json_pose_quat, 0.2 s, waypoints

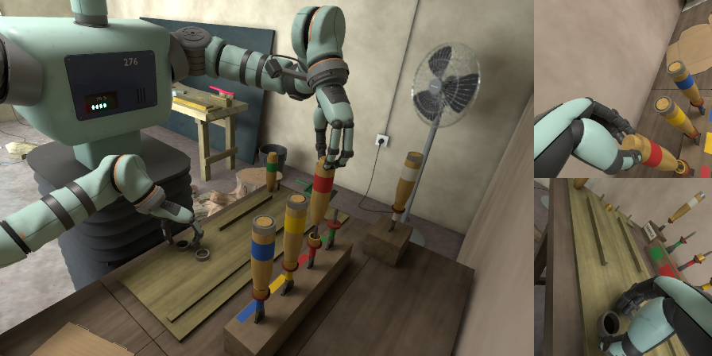R 301 -12 21, 1 -1 -100, 76 65 1, 39, tips 13 13 105, 20 65 105, 5 65 105. L 579 88 290, 1 -1 -100, -87 50 -1, 16, tips 13 -23 105, 21 -52 106, 5 -52 104. Base. Camera 775 -315 491, -54 69 -48, 77 64 5
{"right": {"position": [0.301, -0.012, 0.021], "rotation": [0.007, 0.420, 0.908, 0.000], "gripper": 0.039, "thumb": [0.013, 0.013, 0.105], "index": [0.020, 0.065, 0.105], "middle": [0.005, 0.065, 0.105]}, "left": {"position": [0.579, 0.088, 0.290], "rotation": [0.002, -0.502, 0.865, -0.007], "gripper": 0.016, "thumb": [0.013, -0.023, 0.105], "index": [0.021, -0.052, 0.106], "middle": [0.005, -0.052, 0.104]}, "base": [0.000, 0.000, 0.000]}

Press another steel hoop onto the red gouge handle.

{"right": {"position": [0.300, -0.011, 0.014], "rotation": [0.007, 0.420, 0.908, -0.004], "gripper": 0.031, "thumb": [0.013, 0.019, 0.105], "index": [0.020, 0.061, 0.105], "middle": [0.005, 0.060, 0.105]}, "left": {"position": [0.579, 0.088, 0.285], "rotation": [0.005, -0.501, 0.865, -0.010], "gripper": 0.002, "thumb": [0.015, -0.039, 0.100], "index": [0.019, -0.041, 0.102], "middle": [0.005, -0.046, 0.102]}}
